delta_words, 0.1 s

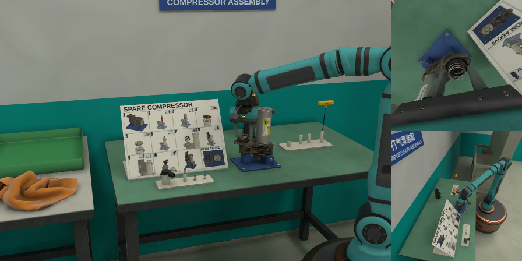R 200 564 1602, 6 97 25, -97 0 24, 51. Camera 1444, 0 32 95, 100 0 0

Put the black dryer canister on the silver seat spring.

R left 1 up 4 near 1
